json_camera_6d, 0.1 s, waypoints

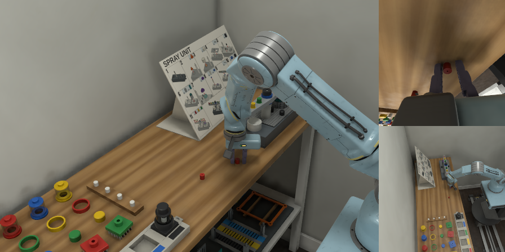R 142 106 1316, 4 84 53, 100 1 -9, 25. Base. Camera 807, -4 -85 -53
{"arm": {"position": [0.142, 0.106, 1.316], "rotation": [0.082, -0.536, 0.840, 0.996, 0.011, -0.090], "gripper": 0.025}, "base": [0.000, 0.000, 0.000]}

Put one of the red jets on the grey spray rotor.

{"arm": {"position": [0.142, 0.107, 1.317], "rotation": [0.079, -0.536, 0.841, 0.996, 0.012, -0.086], "gripper": 0.000}, "base": [0.000, 0.000, 0.000]}
